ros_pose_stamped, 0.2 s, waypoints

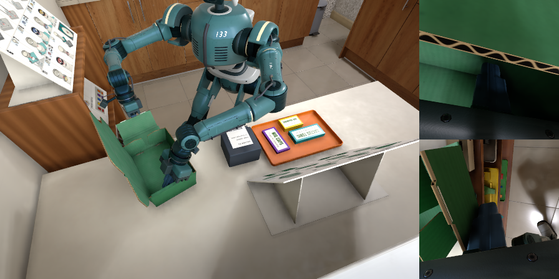R 534 -101 40, 20 29 -94, -41 -84 -35, 0. L 682 162 30, 49 -20 -85, 38 93 0, 0. Base. Camera 895 500 717, -52 -36 -78, -52 85 -4
right_pose: {position: {x: 0.5338, y: -0.1007, z: 0.0405}, orientation: {x: -0.958, y: 0.226, z: -0.065, w: 0.165}}
right_gripper: {position: 0.0000}
left_pose: {position: {x: 0.6820, y: 0.1620, z: 0.0298}, orientation: {x: 0.183, y: 0.943, z: -0.055, w: 0.272}}
left_gripper: {position: 0.0000}
base: {forward: 0.0000, left: 0.0000, turn_left: 0.000}

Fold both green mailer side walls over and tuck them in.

right_pose: {position: {x: 0.5418, y: -0.0873, z: 0.0678}, orientation: {x: -0.955, y: 0.224, z: -0.055, w: 0.189}}
left_pose: {position: {x: 0.6820, y: 0.1613, z: 0.0155}, orientation: {x: 0.179, y: 0.943, z: -0.070, w: 0.273}}
left_gripper: {position: 0.0003}
